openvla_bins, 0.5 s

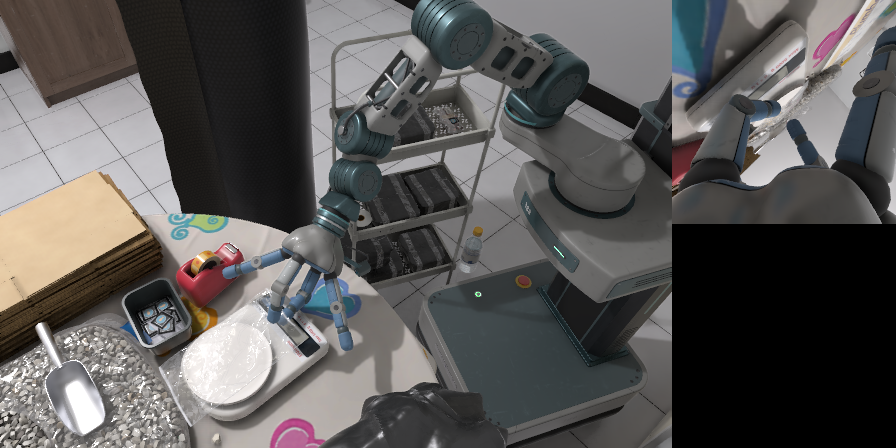R -93 151 860, -48 87 -9, -29 -25 -92, 19, tips 0 -19 158, 124 0 138, 0 19 157, -124 0 138. Camera 824, -1 -65 -76

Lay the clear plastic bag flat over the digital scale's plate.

126 131 126 150 138 118 44 128 124 128 128 128 128 128 132 128 128 128 128
